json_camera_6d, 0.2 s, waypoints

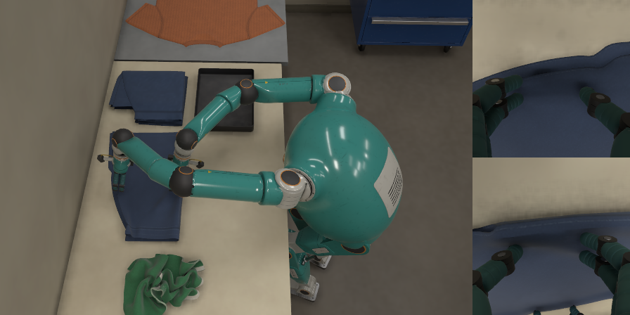R -225 81 1930, -25 61 75, -1 78 -63, 64, tips 0 -41 145, 12 40 146, -12 40 147. L -427 80 1932, -21 61 77, 1 -78 62, 64, tips 0 41 146, 12 -40 147, -12 -40 147. Base. Camera 1651, 0 -58 -81
{"right": {"position": [-0.225, 0.081, 1.930], "rotation": [0.967, 0.163, 0.195, -0.005, 0.779, -0.627], "gripper": 0.064, "thumb": [0.000, -0.041, 0.145], "index": [0.012, 0.040, 0.146], "middle": [-0.012, 0.040, 0.147]}, "left": {"position": [-0.427, 0.080, 1.932], "rotation": [-0.978, -0.136, -0.156, 0.010, -0.784, 0.621], "gripper": 0.064, "thumb": [0.000, 0.041, 0.146], "index": [0.012, -0.040, 0.147], "middle": [-0.012, -0.040, 0.147]}, "base": [0.000, 0.000, 0.000]}

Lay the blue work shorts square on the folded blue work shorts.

{"right": {"position": [-0.225, 0.082, 1.931], "rotation": [0.967, 0.164, 0.196, -0.005, 0.779, -0.627], "gripper": 0.065, "thumb": [0.000, -0.042, 0.145], "index": [0.012, 0.040, 0.146], "middle": [-0.012, 0.041, 0.147]}, "left": {"position": [-0.427, 0.081, 1.933], "rotation": [-0.978, -0.138, -0.157, 0.011, -0.783, 0.622], "gripper": 0.065, "thumb": [0.000, 0.041, 0.146], "index": [0.012, -0.040, 0.147], "middle": [-0.012, -0.041, 0.147]}, "base": [0.000, 0.000, 0.000]}
